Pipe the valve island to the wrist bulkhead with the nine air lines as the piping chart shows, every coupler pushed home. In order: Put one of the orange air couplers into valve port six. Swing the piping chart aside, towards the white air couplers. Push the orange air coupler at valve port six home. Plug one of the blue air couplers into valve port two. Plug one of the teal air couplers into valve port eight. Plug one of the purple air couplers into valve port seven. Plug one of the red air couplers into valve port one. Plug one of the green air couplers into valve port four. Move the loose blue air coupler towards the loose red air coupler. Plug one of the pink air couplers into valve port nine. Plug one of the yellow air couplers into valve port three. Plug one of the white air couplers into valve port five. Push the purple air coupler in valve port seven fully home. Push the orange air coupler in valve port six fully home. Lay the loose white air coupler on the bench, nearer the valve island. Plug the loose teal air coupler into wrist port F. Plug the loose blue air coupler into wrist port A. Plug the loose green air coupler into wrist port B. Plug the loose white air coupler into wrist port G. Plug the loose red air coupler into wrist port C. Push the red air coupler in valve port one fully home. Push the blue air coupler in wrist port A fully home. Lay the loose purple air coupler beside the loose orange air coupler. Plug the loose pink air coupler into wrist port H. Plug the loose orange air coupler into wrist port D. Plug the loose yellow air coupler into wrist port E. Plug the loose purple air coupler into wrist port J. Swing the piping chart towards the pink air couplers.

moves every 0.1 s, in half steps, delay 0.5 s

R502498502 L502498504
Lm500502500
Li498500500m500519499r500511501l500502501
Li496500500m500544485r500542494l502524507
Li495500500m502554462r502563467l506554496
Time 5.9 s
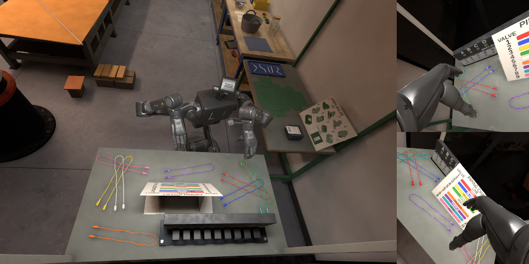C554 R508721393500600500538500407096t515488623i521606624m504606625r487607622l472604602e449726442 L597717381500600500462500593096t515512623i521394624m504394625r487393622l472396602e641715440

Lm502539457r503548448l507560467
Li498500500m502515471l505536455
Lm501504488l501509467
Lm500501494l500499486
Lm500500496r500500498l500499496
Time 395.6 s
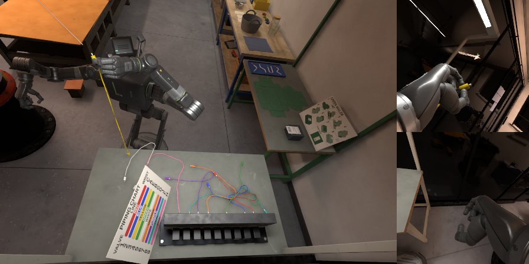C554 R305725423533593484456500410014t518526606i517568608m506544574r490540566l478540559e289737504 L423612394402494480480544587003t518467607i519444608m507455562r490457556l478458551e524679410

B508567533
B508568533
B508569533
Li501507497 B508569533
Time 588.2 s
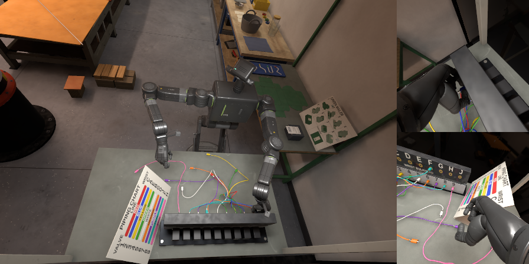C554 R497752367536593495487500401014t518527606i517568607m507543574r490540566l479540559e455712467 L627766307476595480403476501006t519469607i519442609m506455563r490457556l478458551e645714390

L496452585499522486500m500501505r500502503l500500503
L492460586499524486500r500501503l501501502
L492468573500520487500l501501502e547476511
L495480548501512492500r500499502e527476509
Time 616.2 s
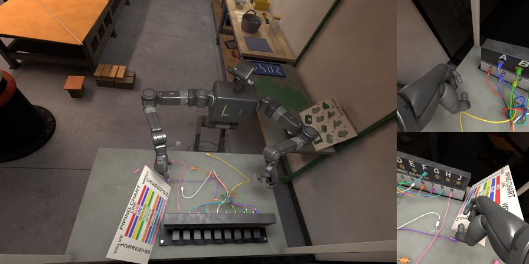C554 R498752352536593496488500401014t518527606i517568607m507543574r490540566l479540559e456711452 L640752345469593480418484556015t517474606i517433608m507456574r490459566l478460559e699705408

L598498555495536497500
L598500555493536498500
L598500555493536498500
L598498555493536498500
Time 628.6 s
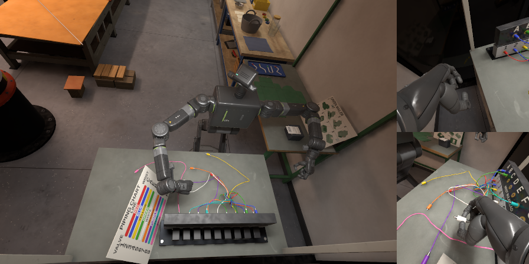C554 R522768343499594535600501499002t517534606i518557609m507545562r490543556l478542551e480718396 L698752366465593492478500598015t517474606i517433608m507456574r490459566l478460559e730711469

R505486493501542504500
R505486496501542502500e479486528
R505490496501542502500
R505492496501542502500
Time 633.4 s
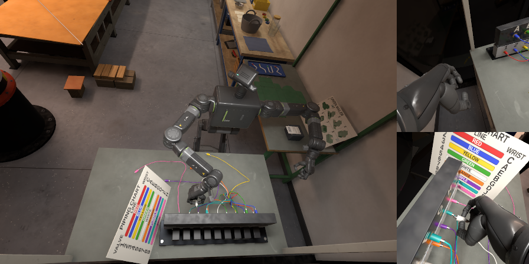C554 R540764312522592466403523502002t518534606i521557609m507545562r490543556l478542551e497708383 L698752365465593492478500598015t517474606i517433608m507456574r490459566l478460559e730711469

hold
Ri501491495
hold
hold
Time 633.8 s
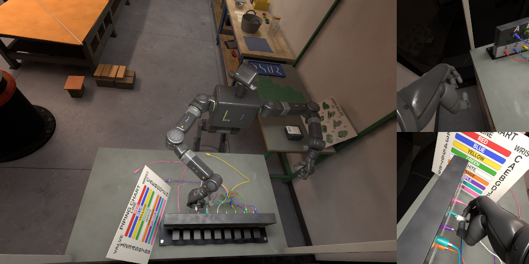C554 R540767309522591466403523501002t518534606i519556608m507545562r490543556l478542551e500709381 L698752366465593493478499598015t517474606i517433608m507456574r490459566l478460559e730710469

hold
hold
R496498495
R497498490502500499500
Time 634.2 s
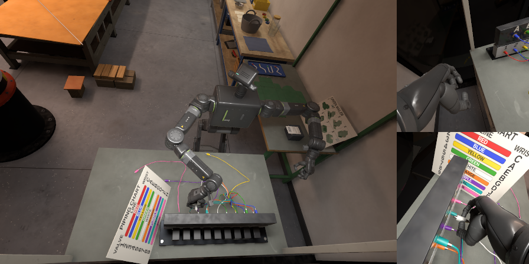C554 R540767309522591466403523501002t518534607i519557609m507545562r490543556l478542551e500709381 L698752366465593492478500598015t517474606i517433608m507456574r490459566l478460559e730710469

R497498487
R500498487
R498498488
R498498488
R497498487
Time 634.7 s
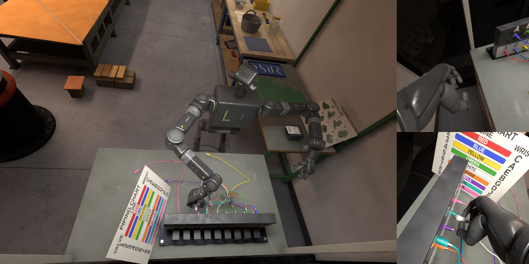C554 R540767309522591466403523501002t518533607i518557609m507545562r490543556l478542551e500709381 L698752366465593492478500598015t517474606i517433608m507456574r490459566l478460559e730710469

R499498486499502498500
R499496486499506498500
R500494487499512498500t501510495i502490494
R502494486500516500500t502512495i502488493
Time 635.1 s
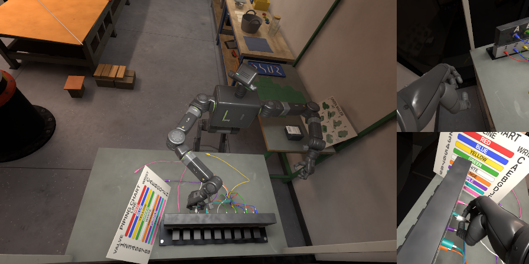C554 R540767306522592466403524501002t518533607i518557609m507545562r490543556l478542551e502709380 L698752366465593492478500598015t517474606i517433608m507456574r490459566l478460559e730710469

R503496485500516500500t503513494i503486492
R500496484500512500500t504514493i503485491
R496496485t505516492i504484489
Rt506516491i504483488
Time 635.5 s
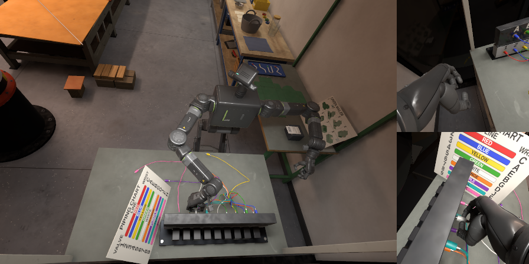C554 R540767304522591466403524503002t517534607i518557609m507545562r490543556l478542551e504710380 L698752366465593492478500598015t517474606i517433608m507456574r490459566l478460559e730710469

R494498487i504483489
R496500485
R497502487
R498500488
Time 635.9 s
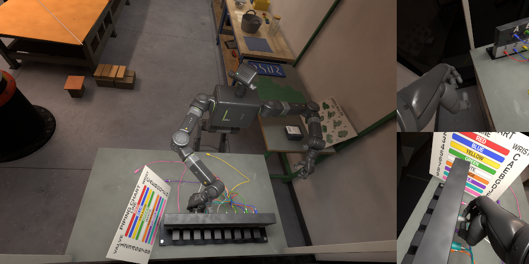C554 R540766303519592465404524512002t515534606i518557609m507545562r490543556l478542551e508710378 L698752366465593492478500598015t517474606i517433608m507456574r490459566l478460559e730710469

R497498490
hold
hold
R497496490
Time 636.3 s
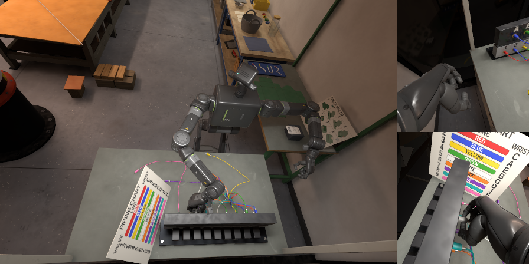C554 R540766302519592464404524513001t514534606i518556608m507545562r490543556l478542551e509710378 L698751366465593492478500598015t517474606i517433608m507456574r490459566l478460559e730710469

R497496487
hold
hold
R496498495499496498500
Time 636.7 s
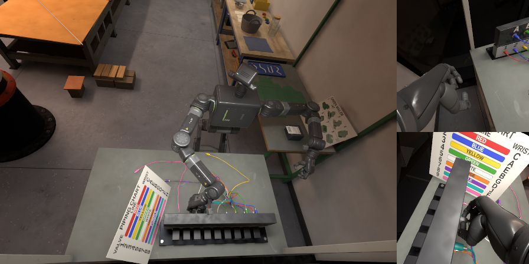C554 R540766302518592464404524513001t515534606i518556608m507545562r490543556l478542551e509710378 L698752366465593492478500598015t517474606i517433608m507456574r490459566l478460559e730710469

R496498501499490498500
R495498504500486500500
R495498504500488500500
R495498504500492500500
hold
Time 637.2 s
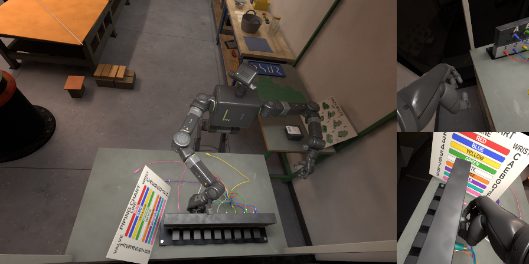C554 R540766302518592464404524513001t514535606i518556608m507545562r490543556l478542551e509710378 L698751366465593492478500598015t517474606i517433608m507456574r490459566l478460559e730710469

R497498503
hold
Ri503485491
hold
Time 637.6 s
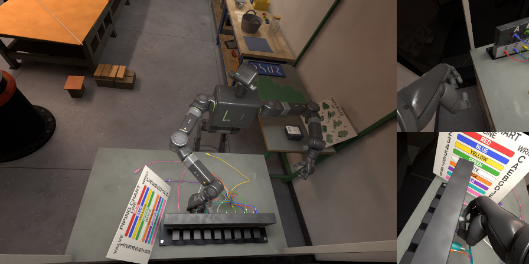C554 R540766302521591466403525505002t517534606i519556608m507545562r490543556l478542551e506710379 L698752366465593492478500598015t517474606i517433608m507456574r490459566l478460559e730710469

hold
R498498504500498500500
R497498505500496500500
R497498505500496500500t504517491i503484490
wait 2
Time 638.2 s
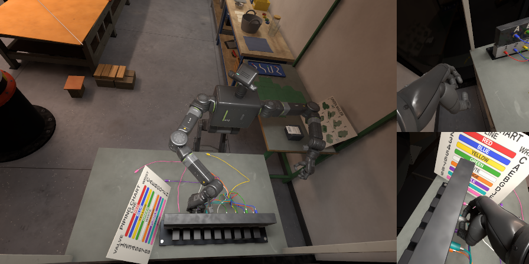C554 R540766303522591466403524504002t517534606i519556608m507545562r490543556l478542551e505710379 L698752365465593492478500598015t517474606i517433608m507456574r490459566l478460559e730710469

Rt502509496i502492496
R497498503t499500500i501500500
R496498501t500499500i500501500
R497498500t500498500i499501499
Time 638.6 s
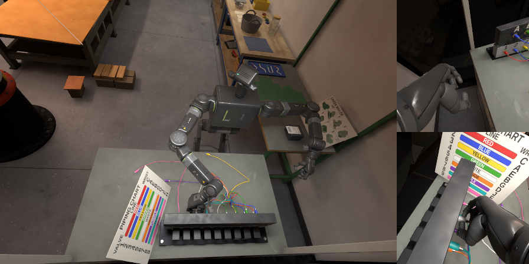C554 R540766303522592466403524502002t518534606i519556608m507545562r490543556l478542551e505710379 L698752365465593493478499598015t517474606i517433608m507456574r490459566l478460559e730710469

Rt500498499i499501499
R498496501t501497499i500502499
R495492504t500492500i499510499m500499504r500499504l501498502
R495484509t499493501m500498507l500499503
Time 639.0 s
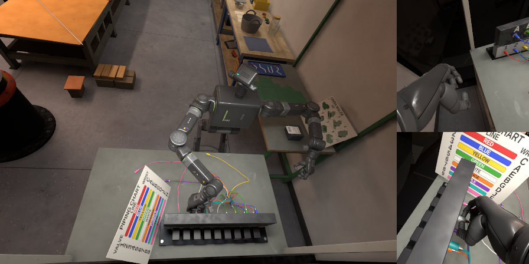C554 R540766303522592467403524502003t518533607i519557609m507545562r490543556l478542551e505710379 L698752365465593492478500598015t517474606i517433608m507456574r490459566l478460559e730710469

R491470518500496500500t499498500i499506500m500498507r500498507l501498505e482482507
R490458529498492501500m500500506l500499504e472474513
R490456549499484506500m500500505r500500503e456468525
R495454563500474510500r500500502l500500502e450470530 Le500496500
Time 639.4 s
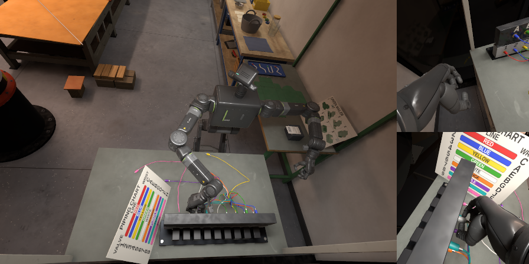C554 R540766303522592467403524502007t518531606i518559608m507545562r490543556l478542551e505710379 L698752366465593492478500598015t517474606i517433608m507456574r490459566l478460559e730710469

R498462574500468513500r500500502e448478531
R499472572498466514500l501500502e454482532
R501472558498470510500r500500502e461482529
R499480544499478508500
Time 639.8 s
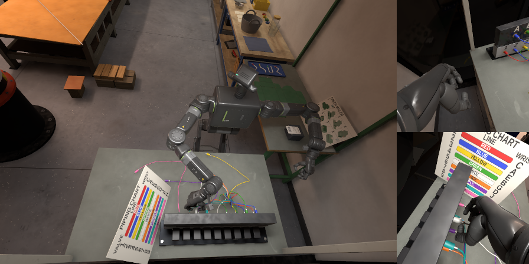C554 R539762305523592467403524500015t517526606i517568608m507543571r490540563l478540556e501707381 L698752365465593493478499598015t517474606i517433608m507456574r490459566l478460559e730712469

R499488524l500499501
R498496510501496502500
hold
hold
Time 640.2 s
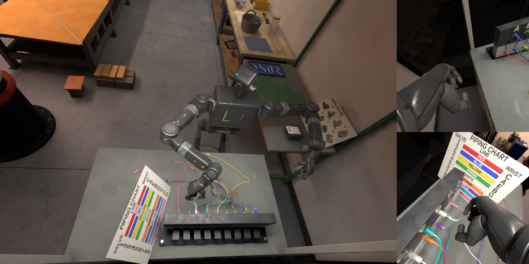C554 R538754319521593470403516481014t517526606i517568608m507543574r490541565l478540558e492702387 L698752366465593492478500598015t517474606i517433608m507456574r490459566l478460559e730712469

hold
R489490512498490501500
R476480524497478503500
R462470539497468503500
